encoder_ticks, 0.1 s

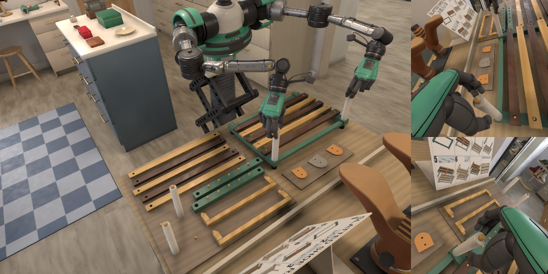R joints 94 30 -87 76 50 -99 111, 636 -210 190, 10 4 -99, 41 -91 1, 42, tips 15 18 124, 24 75 125, 7 75 125, -10 41 65, -21 40 59. L joints 93 31 -83 44 119 -75 -51, 639 190 189, -17 -8 -98, -47 89 1, 42, tips 15 -19 124, 24 -75 125, 7 -75 125, -10 -41 65, -21 -39 59. Torso joints 247. Base. Camera 1184 -773 839, -68 35 -65, 53 84 -11
3113,2394,1056,2917,2617,924,3305,42,15,18,124,24,75,125,7,75,125,-10,41,65,-21,40,59,3102,2404,1100,2550,3404,1200,1469,42,15,-19,124,24,-75,125,7,-75,125,-10,-41,65,-21,-39,59,247,0,0,2048

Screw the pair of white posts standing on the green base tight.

3086,2508,1073,3060,2582,1058,3268,42,15,18,124,24,75,125,7,76,125,-10,41,66,-21,39,60,3072,2457,1116,2605,3420,1273,1694,41,15,-19,124,24,-75,125,7,-75,125,-10,-41,65,-21,-39,59,247,0,0,2048
